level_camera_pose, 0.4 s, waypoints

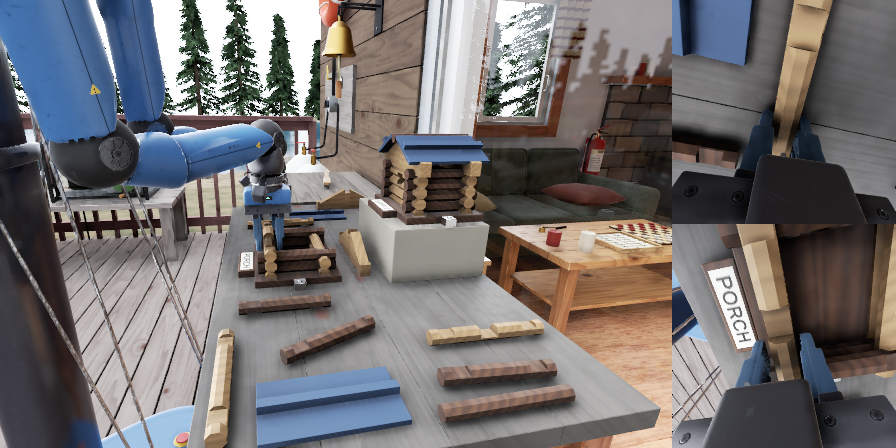R -139 294 758, 0 100 0, 98 0 21, 33. L -173 346 1067, 0 100 0, 26 0 -97, 23. Base. Camera 362, 1 31 95, 100 -2 0
R465574440500600500598500521033 L457587517500600500526500403023 B500500500

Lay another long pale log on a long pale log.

R465572440500600500598500521036 L457585517500600500526500403000
